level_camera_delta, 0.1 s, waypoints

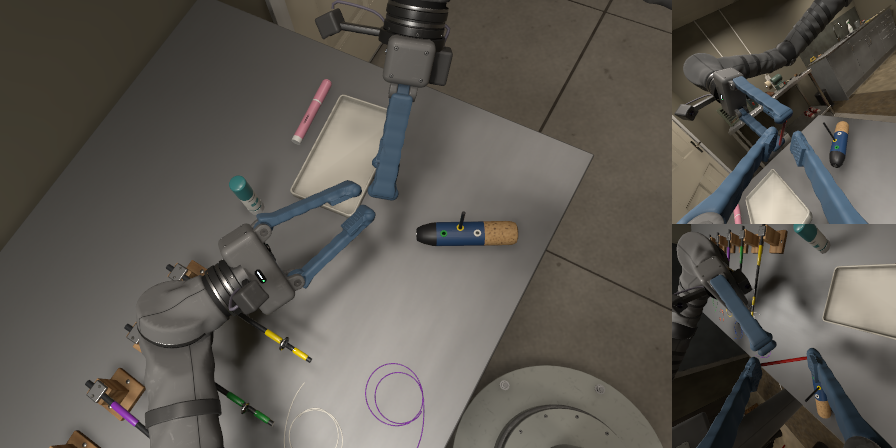R -25 569 274, -24 74 -63, 2 65 76, 67. L -63 571 234, 83 5 56, 37 70 -61, 20. Camera 1579, -14 93 34, 99 15 0

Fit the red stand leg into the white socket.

R499500501500500500491 L504500504
